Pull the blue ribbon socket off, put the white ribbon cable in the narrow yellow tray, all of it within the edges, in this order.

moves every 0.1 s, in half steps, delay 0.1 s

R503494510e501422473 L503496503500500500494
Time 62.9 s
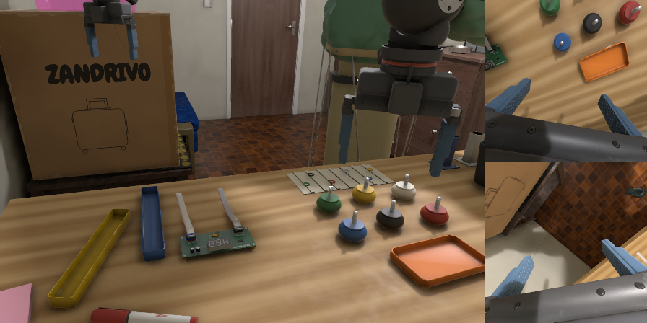C524 R418526481500600500595500469110e427448607 L555545359500600500595500469110e671501410

R506492513 L493498504500498500500
R509486511 L478496505500494500479
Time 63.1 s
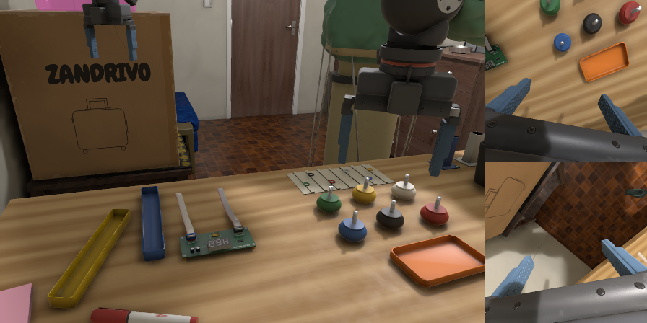C524 R418526482500600501595500469110e427446606 L554545359500600500595500470105e671501410

R509490514e499506498 L451498509500488500500
R504484517498500501500e499522508 L415496515498480501485
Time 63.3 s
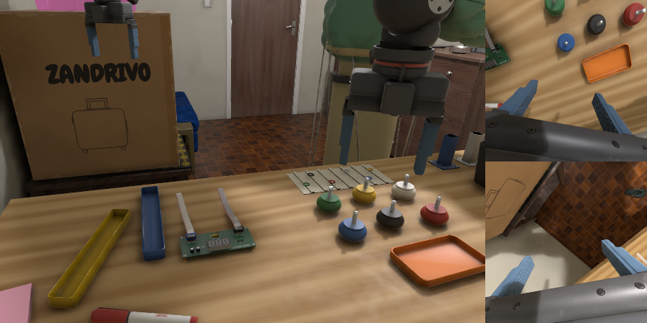C524 R419526482500600500595500469110e428438605 L551545359500600500596500473089e669501410

R505482522e500514510 L397496519498476501500
R507478525e502494506 L394496519500476500484
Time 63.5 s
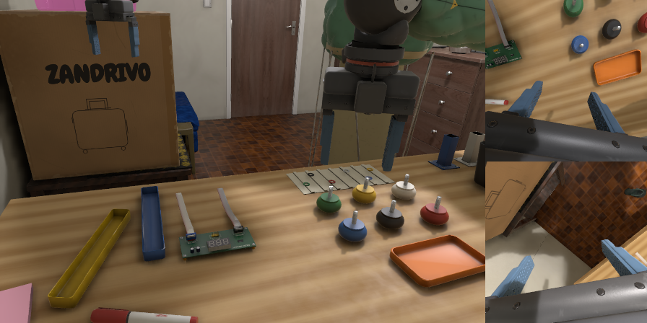C524 R419525483500600499595500469110e428438607 L541545361500600500598500480074e660501410

R513476525 L397496517500476500500
R516474526 L399496518498476501485
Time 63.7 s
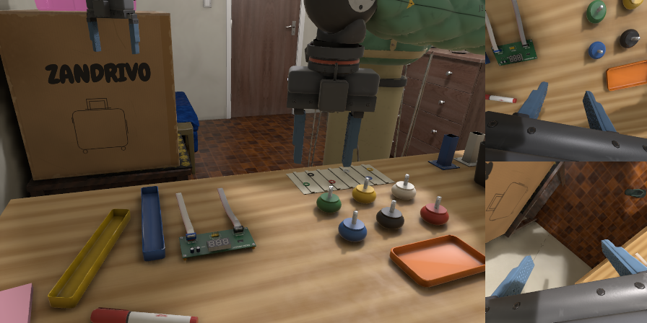C524 R419523485500600500595500469110e430433608 L529545362501600501599499489058e650500412

R516472529 L400496517498474501500
R513472528 L399496518498474501491e368474541
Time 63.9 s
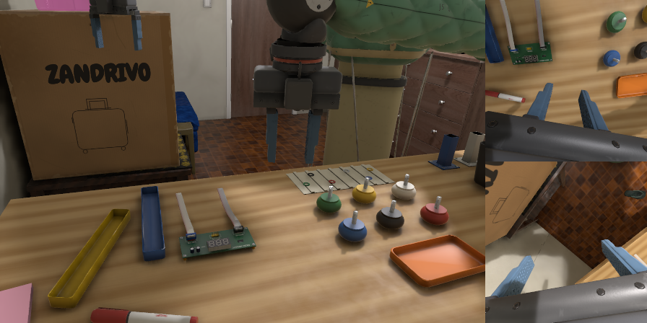C524 R420520488500600500595500469110e431428609 L519545364500600500600500498043e638500414

R510474528 L397496519498476501500e362464546
R510476525 L399496518498476501500e359460555
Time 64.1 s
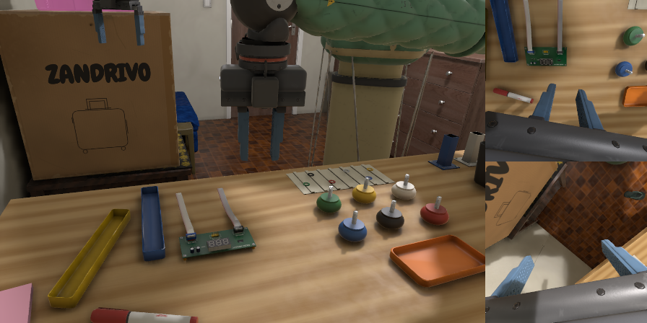C524 R421518491500600500595500469110e433422611 L507545366500600501600500508034e626497418

R508478522 L403496517498478501500
R510480518 L415498515498480501500
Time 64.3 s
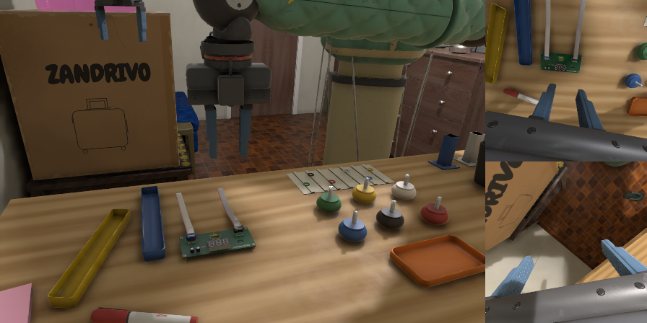C524 R422516493500600500595500469110e435417613 L496545367500600501599500517034e614494422

R509484514 L436496513498484501500
R508488509 L460496512498488501500
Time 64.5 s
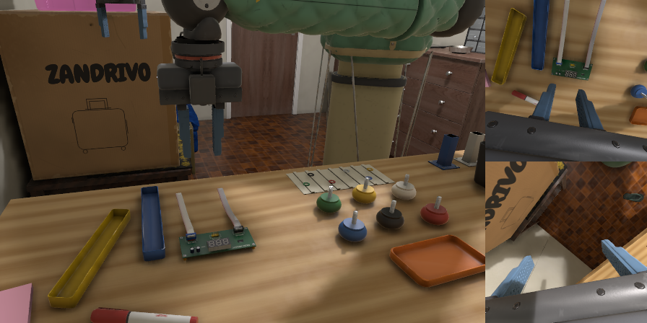C524 R422514495500600500595500469110e436414614 L486546369500600501597500523034e602490428

R507492505 L484496505
hold
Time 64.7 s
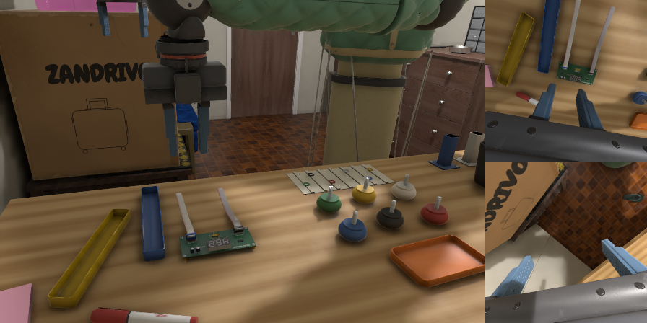C524 R423514496500600500595500469110e437413614 L483546369500600501596500527034e595487432

R504494502
hold
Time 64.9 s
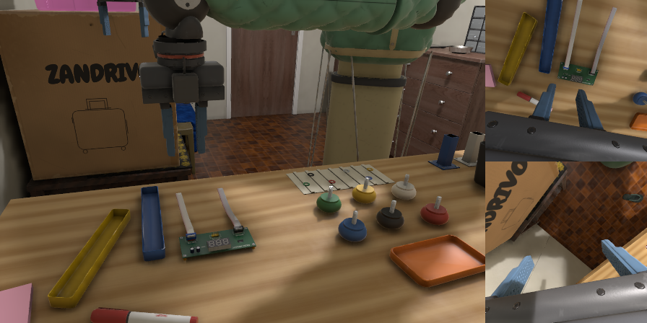C524 R423514496500600500595500469110e437413615 L482545369500600500596500527034e594487433

hold
L505496506
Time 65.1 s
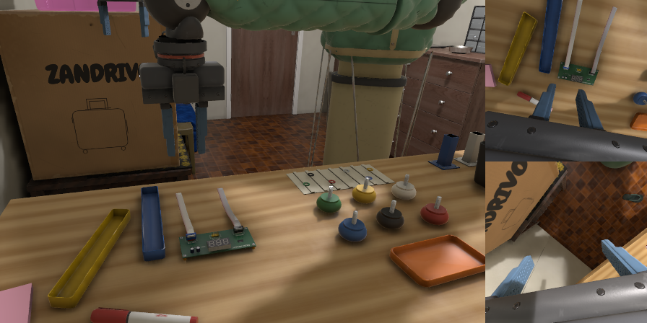C524 R423514496500600500595500469110e437413615 L482546369500600500596500527034e594487433

R503498503 L505498506
R503504503e490534490 L505504503e460490527
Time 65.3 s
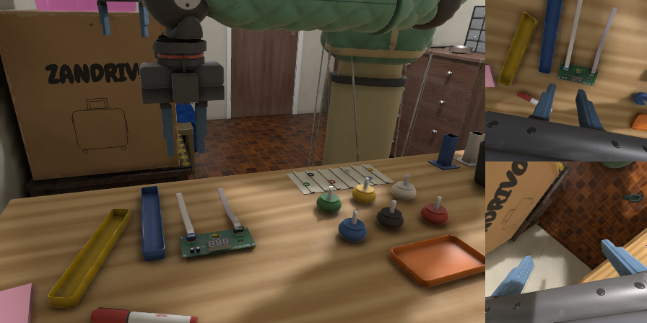C524 R423514496500600500595500469110e437413615 L482546369500600500596500527034e594487433

R503518503e490546490 L505518503e459502526
R504532502e488562489 L505532503e460518527
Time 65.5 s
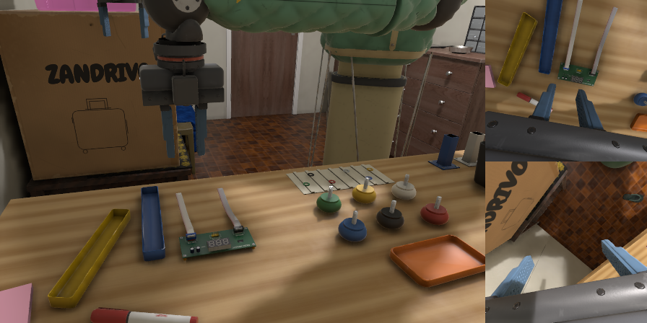C524 R423515496500600500595500469110e437413615 L482547369500600500596500527034e594488433

R503544500e486570489 L505544503e459528528
R503544500e486568489 L504544505e460528530
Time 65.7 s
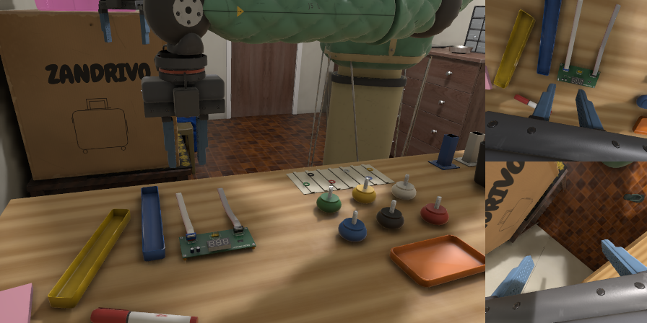C524 R423519496500600500595500469110e437417615 L482551369500600500596500527034e594491433

R503538503e488564489 L504538505e460524527
R503534503e490564490 L504532505e462522526
